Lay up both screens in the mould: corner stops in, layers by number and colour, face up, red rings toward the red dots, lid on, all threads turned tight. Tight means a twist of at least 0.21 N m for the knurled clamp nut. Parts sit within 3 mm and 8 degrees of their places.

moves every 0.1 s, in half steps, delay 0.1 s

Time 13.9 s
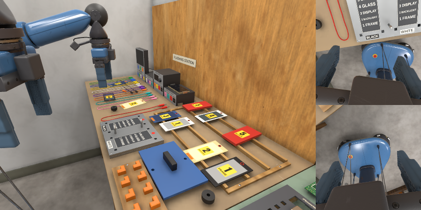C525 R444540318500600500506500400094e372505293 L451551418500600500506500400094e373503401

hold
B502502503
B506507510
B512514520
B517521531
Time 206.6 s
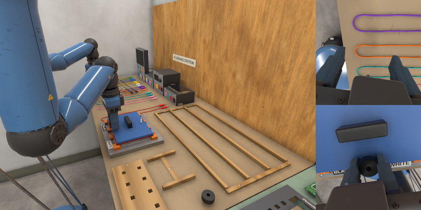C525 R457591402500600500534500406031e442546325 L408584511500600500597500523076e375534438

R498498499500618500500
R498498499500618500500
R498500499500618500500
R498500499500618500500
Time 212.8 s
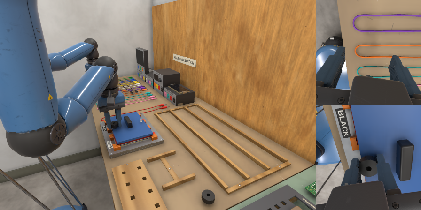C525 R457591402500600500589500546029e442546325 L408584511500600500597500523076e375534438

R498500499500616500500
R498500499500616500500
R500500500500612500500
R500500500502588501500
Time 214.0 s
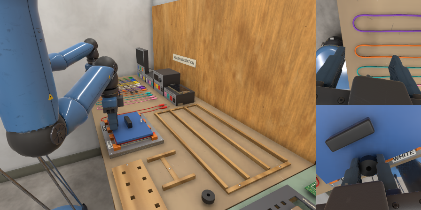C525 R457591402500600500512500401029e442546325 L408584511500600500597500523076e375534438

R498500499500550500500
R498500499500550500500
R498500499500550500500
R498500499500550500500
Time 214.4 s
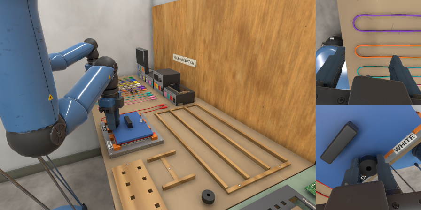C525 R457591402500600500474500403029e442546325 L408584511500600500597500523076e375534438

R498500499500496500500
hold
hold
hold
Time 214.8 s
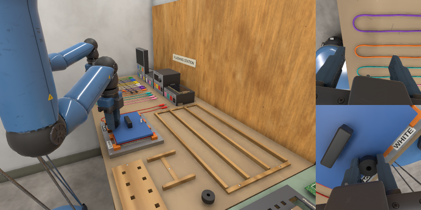C525 R457591402500600500466500406029e442546325 L408584511500600500597500523076e375534438

hold
R500500500500520500500
R500500500500540500500
R500500500500532500500
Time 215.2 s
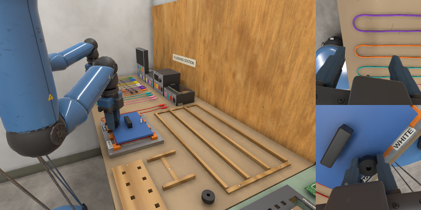C525 R457591402500600500463500407029e442546325 L408584511500600500597500523076e375534438

hold
hold
hold
hold
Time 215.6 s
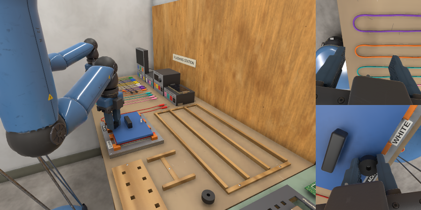C525 R457591402500600500451500413029e442546325 L408584511500600500597500523076e375534438

hold
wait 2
R502500501500510500500
R502500501500518500500
R502500501500516500500
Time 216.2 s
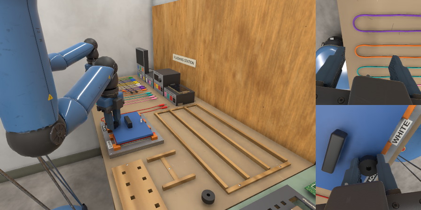C525 R457591402500600500448500415029e442546325 L408584511500600500597500523076e375534438

hold
hold
hold
R500500500500512500500
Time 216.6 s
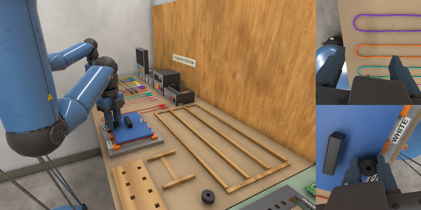C525 R457591402500600500444500417029e442546325 L408584511500600500597500523076e375534438

R500500500500518500500
R500500500500514500500
hold
hold
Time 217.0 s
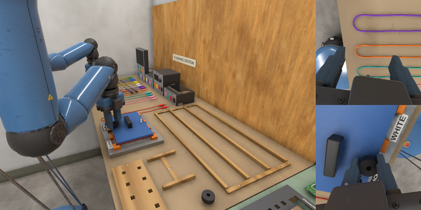C525 R457591402500600500438500421029e442546325 L408584511500600500597500523076e375534438

R500500500500504500513
hold
hold
hold
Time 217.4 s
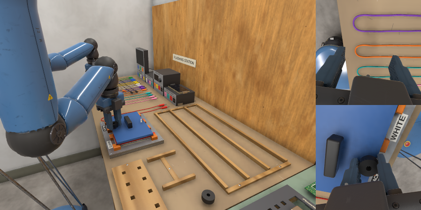C525 R457591402500600500437500422038e442546325 L408584511500600500597500523076e375534438

hold
R500500500500500500500
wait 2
R500498500
hold
R500496500
R500488500
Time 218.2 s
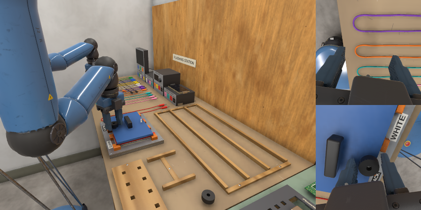C525 R457591403500600500437500422042e442546325 L408584511500600500597500523076e375534438

R504472495
R517448485499496502500
R538444470500490500506
R567470445500482500500
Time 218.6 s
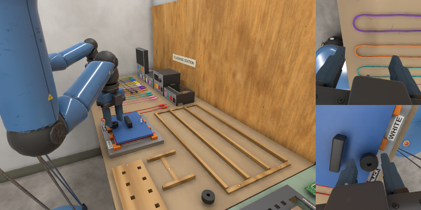C525 R459585401500600500438500422042e442546326 L408584511500600500597500523076e375534438

R589496426500478500500
R596504420500476500500
R596504420499476497500
R596504420499476497500
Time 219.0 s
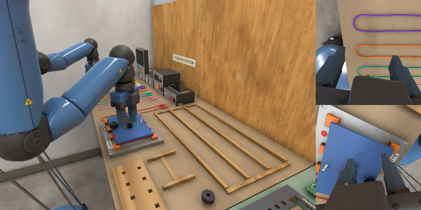C525 R477581387499600501451500413048e436545322 L408584511500600500597500523076e375534438

R596504420498474499500
R595506417498474499500
R593506412499474497500
R588504408499474497500
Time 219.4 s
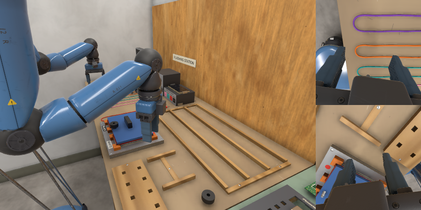C525 R497582369499600501468500405048e434546327 L408584511500600500597500523076e375534438

R585504404497474497500
R583504404497474497500
R580504405498474499500
R580504405498476499500
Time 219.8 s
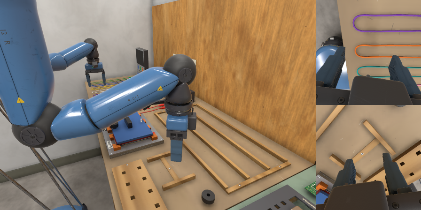C525 R516583348500600501487501401048e441546333 L408584511500600500597500523076e375534438

R572512415498478499500
R552528439498484499500
R529540464498490499500
R512542485
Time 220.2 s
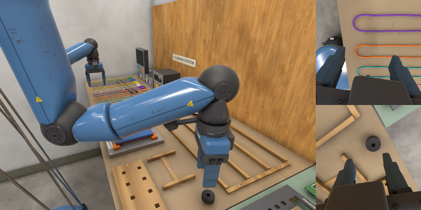C525 R530585332499600501502501400048e453546333 L408584511500600500597500523076e375534438

R503534497
R499518502
hold
hold
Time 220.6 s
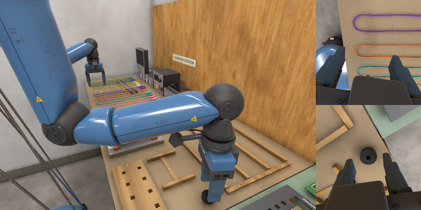C525 R532593329499600500505500400048e453546333 L408584511500600500597500523076e375534438

R499512497
R498526499
R498528499
R500524500
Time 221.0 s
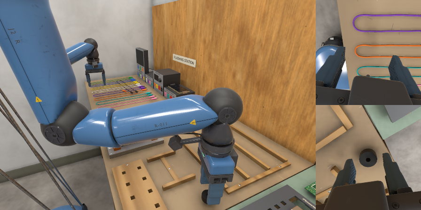C525 R532596329500600500505500400048e453546333 L408584511500600500597500523076e375534438

R500514500
hold
hold
R500498500499500497470
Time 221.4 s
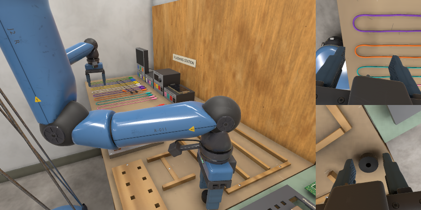C525 R532600329499600500505500400048e452546333 L408584511500600500597500523076e375534438

hold
R500500500500500500500
hold
hold
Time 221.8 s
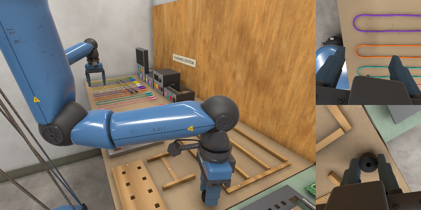C525 R532599329500600500505500400029e452546333 L408584511500600500597500523076e375534438

hold
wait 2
R500492500
R499484504500496500500
R487478521500474500500
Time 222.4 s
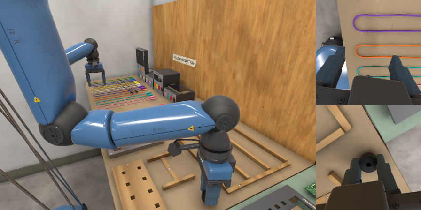C525 R532599329500600500505500400029e452546333 L408584511500600500597500523076e375534438

R475476542500450500500
R467480558500432500500
R461484566500420500500
R458488569500416500500
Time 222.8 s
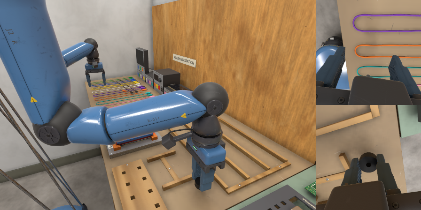C525 R527594337501600500538499408029e448546334 L408584511500600500597500523076e375534438

R458490569501414503500
R460490570501414503500
R461488571502416501500
R460488570502416501500
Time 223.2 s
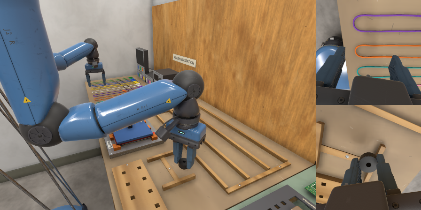C525 R518592353500600499587500450029e442546333 L408584511500600500597500523076e375534438

R458488569500416500500
R460488570500416500500
R460490570502414501500
R460488570502414501500
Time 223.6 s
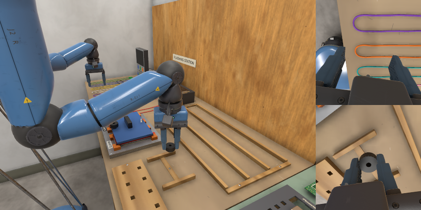C525 R509589369501600499599500513029e440546331 L408584511500600500597500523076e375534438

R460488570500416500500
R460488570499416502500
R460488570501416503500
R461490571502416501500
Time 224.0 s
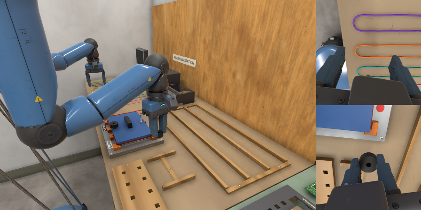C525 R500587384501600499570500571029e442546332 L408584511500600500597500523076e375534438

R459490572502414501500
R459488572500414500500
R460488568500416500500
R464492565501422503500
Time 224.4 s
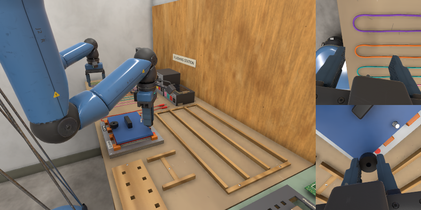C525 R491584400501600499512500599029e446546337 L408584511500600500597500523076e375534438

R467496558501432503500
R477500542500450500500
R486504525500468500500
R494504510502486501500
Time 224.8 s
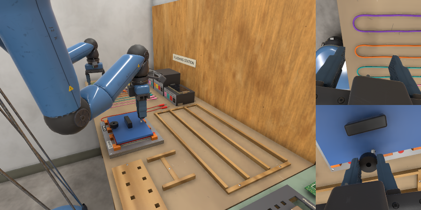C525 R484583412500600499462501592029e449546344 L408584511500600500597500523076e375534438

hold
hold
R500498500500500500500
R500500500
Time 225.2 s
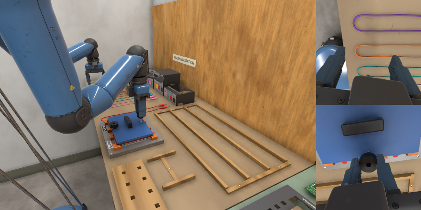C525 R483584414500600500456500590029e449546344 L408584511500600500597500523076e375534438

R500504500
R500508500
R501510498
R499512497
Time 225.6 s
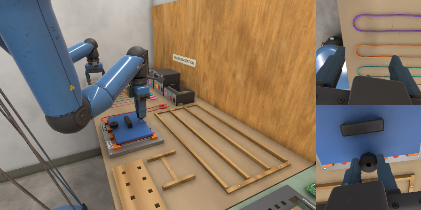C525 R483585414500600500456500590029e449546344 L408584511500600500597500523076e375534438

R500512500
R500510500
R500506500
hold
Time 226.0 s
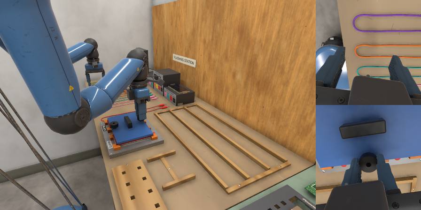C525 R483587414500600500456500590029e449546344 L408584511500600500597500523076e375534438

hold
R500502500500550500500
R500502500500600500500
R500504500500616500500
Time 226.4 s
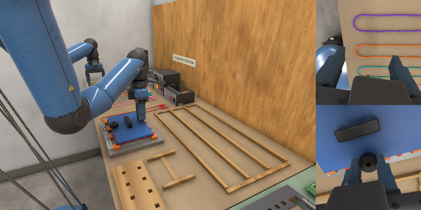C525 R483587414500600500480500598029e449546344 L408584511500600500597500523076e375534438

R500504500500618500500
R500504500500620500500
R500504500500620500500
R500504500500618500500
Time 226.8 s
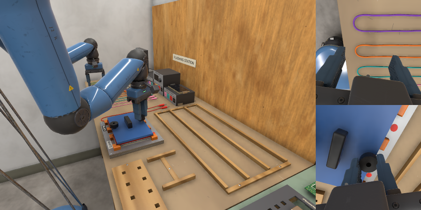C525 R483587414500600500555500584029e449546344 L408584511500600500597500523076e375534438

R500504500500618500500
R499504502500620500500
R499504502500620500500
R500504500500618500500
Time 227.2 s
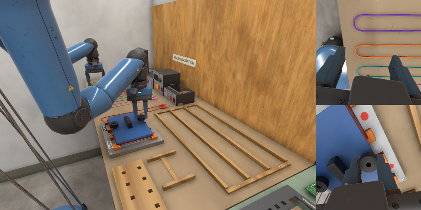C525 R483587414500600500600500509029e449546344 L408584511500600500597500523076e375534438

R500504500500618500500
R500504500500620500500
R500504500500620500500
R500504500500620500500
